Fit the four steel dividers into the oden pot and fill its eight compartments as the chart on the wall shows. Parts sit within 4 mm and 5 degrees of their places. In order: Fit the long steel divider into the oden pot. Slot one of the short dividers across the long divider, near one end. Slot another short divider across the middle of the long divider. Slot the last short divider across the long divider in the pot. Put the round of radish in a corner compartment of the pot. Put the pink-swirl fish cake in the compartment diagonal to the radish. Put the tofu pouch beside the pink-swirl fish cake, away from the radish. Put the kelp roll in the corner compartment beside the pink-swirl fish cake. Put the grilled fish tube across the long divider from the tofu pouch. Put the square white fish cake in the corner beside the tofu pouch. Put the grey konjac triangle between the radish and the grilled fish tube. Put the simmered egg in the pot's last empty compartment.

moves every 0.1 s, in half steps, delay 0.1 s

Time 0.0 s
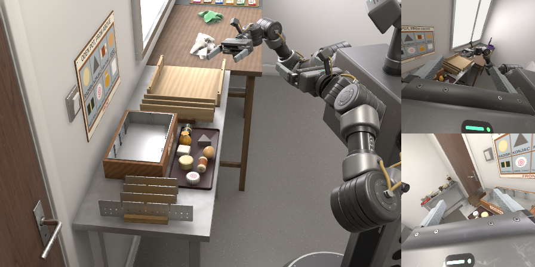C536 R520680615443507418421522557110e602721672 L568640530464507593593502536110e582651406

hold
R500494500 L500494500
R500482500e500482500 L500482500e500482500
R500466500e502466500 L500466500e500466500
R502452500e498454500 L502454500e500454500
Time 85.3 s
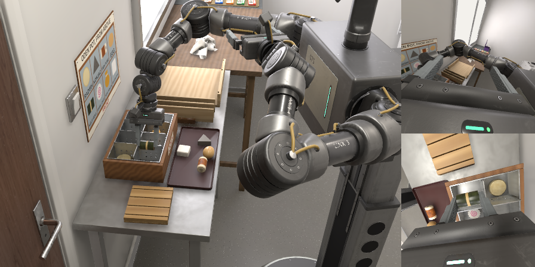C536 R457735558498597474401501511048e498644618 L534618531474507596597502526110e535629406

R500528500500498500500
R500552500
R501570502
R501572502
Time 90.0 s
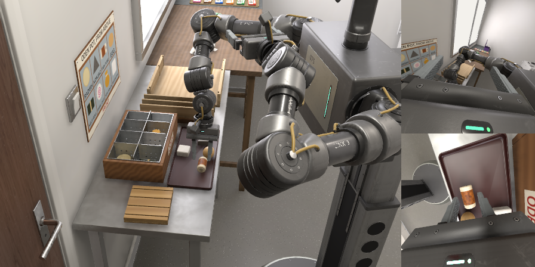C536 R504757566497597475401500512043e507661637 L534618531474507596597502526110e535629406

R500532500500500500496
R500522500
R500512500500500500497
R500504500
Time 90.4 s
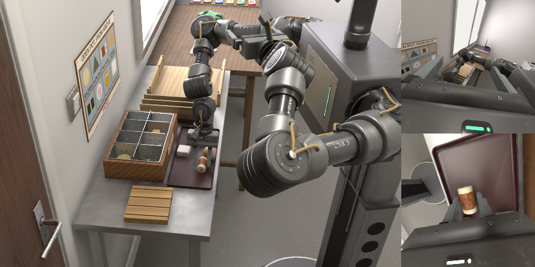C536 R505764566498597476401501512036e507665636 L534618531474507596597502526110e535629406

R500500500500500500497
hold
R500500500500500500497
hold
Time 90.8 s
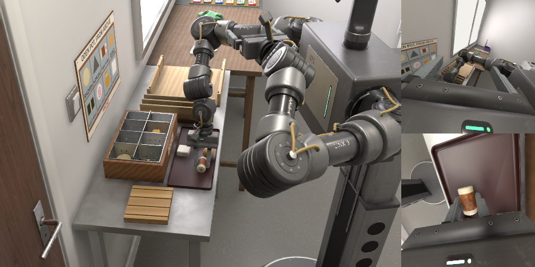C536 R505764566498597476401501512031e507665636 L534618531474507596597502526110e535629406

hold
hold
hold
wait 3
R500482500
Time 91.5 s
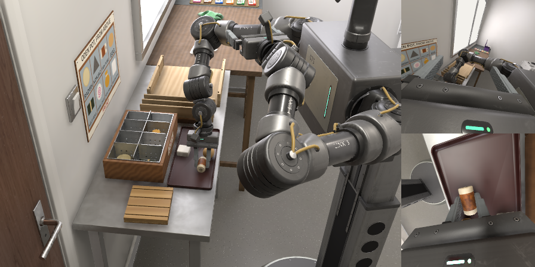C536 R505764566498597476401501512031e507665636 L534618531474507596597502526110e535629406

R498462501
R489444505500508500500
R478436511500518500500
R465438517500528500500e503450516
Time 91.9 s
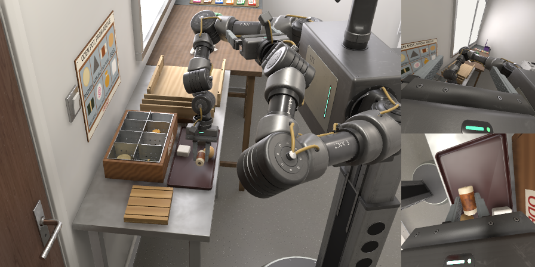C536 R502753567496597476402501518031e508658639 L534618531474507596597502526110e535629406

R454450522500534500500
R451458523500538500500
R447458524500540500500
R449460524500538500500
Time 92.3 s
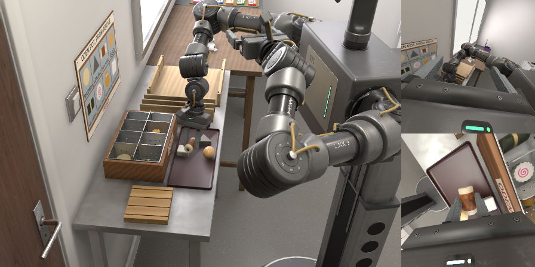C536 R492744572490597478410501544031e509650642 L534618531474507596597502526110e535629406

R447462524500538500500
R447468524502540499500
R445474527502540499500
R442482528501538502500
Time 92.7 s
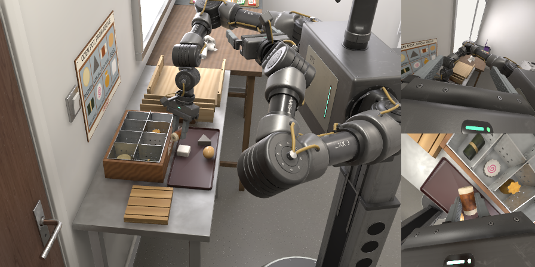C536 R480737577484597482427501568031e510646643 L534618531474507596597502526110e535629406

R438488529501538502500
R438496529500538500500
R440500529500538500500e492496488
R438502531501540502500e492494486
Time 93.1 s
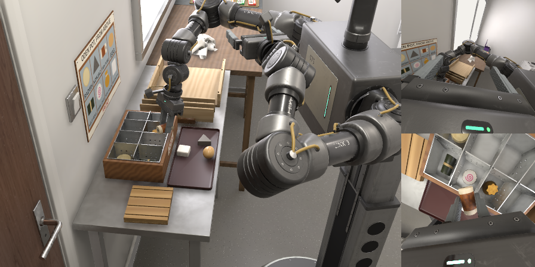C536 R467735584480597487449501586031e509645642 L534618532474507596597502526110e535629406

R436502532501540502500
R438504531500538500500
R438502531502538499500
R438504531502538501500
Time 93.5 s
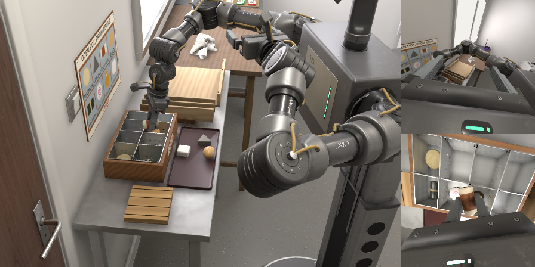C536 R453736590477597494476500597031e506645637 L534618531474507596597502526110e536629406

R438502529501538502500
R444502528501536502500
R451502525501532502500
R466502519500522500500
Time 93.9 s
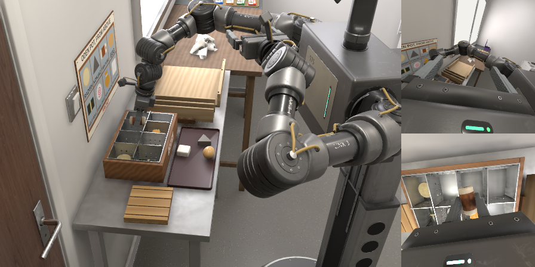C536 R441737596475597501502500600031e503647631 L534618531474507596597502526110e535629406

R477500513500514500500
R488500508501508502500
R494500502501504502500
hold
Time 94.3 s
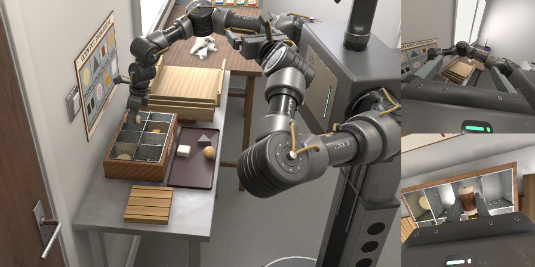C536 R438737598475597503510500600031e502648629 L534618531474507596597502526110e535629406

hold
hold
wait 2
R500512500
R502528499
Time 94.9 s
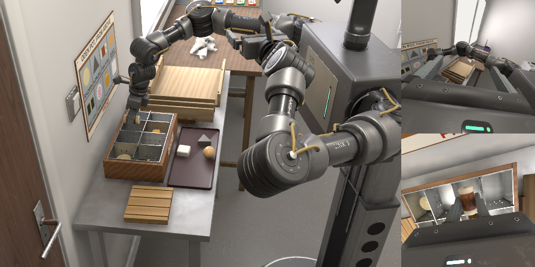C536 R438738598475597503510500600031e502648629 L534618531474507596597502526110e535629406

R502552501
R502570501
R502570501
R502560499
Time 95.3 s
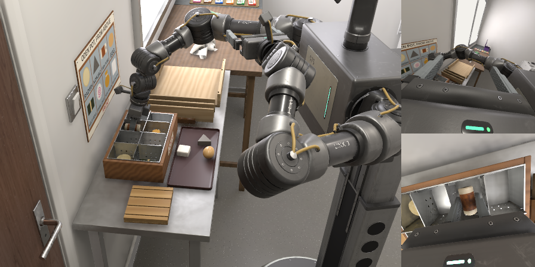C536 R438751598475597503510500600031e501656626 L534618531474507596597502526110e536629406

R500542500500500500500
R502524499
R502512499
R500504500
